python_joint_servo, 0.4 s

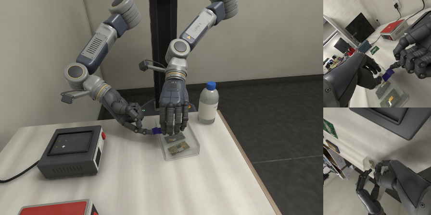R joints -1 74 114 30 -39 -81 55, 703 -138 94, 33 93 16, 22 9 -97, 0, tips 33 78 94, 29 103 124, 5 40 64, -10 37 59, -22 38 55. L joints -10 78 -109 33 39 -29 73, 735 -86 56, 34 -8 -94, -91 22 -35, 11, tips 12 -34 123, 21 -60 125, 4 -60 125, -12 -60 122, -28 -62 109. Torso joints 487. Camera 1113 -129 410, -80 6 -59, 10 99 -3
right.servo_j([-0.014, 1.296, 1.993, 0.518, -0.686, -1.419, 0.952])
right.gripper.move(0.000)
right.move_thumb(0.033, 0.078, 0.094)
right.move_index(0.029, 0.103, 0.124)
right.move_middle(0.005, 0.040, 0.064)
right.move_ring(-0.010, 0.037, 0.059)
right.move_little(-0.022, 0.038, 0.055)
left.servo_j([-0.174, 1.356, -1.901, 0.577, 0.686, -0.511, 1.282])
left.gripper.move(0.011)
left.move_thumb(0.012, -0.034, 0.123)
left.move_index(0.021, -0.060, 0.125)
left.move_middle(0.004, -0.060, 0.125)
left.move_ring(-0.012, -0.060, 0.122)
left.move_little(-0.028, -0.062, 0.109)
torso.move(0.487)

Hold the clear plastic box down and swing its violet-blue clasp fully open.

right.servo_j([0.044, 1.301, 1.941, 0.412, -0.732, -1.415, 1.004])
right.move_index(0.027, 0.103, 0.123)
right.move_ring(-0.010, 0.038, 0.058)
right.move_little(-0.022, 0.037, 0.055)
left.servo_j([-0.201, 1.321, -1.904, 0.531, 0.683, -0.485, 1.289])
left.gripper.move(0.039)
left.move_thumb(0.021, -0.006, 0.126)
left.move_index(0.021, -0.059, 0.126)
left.move_middle(0.004, -0.060, 0.126)
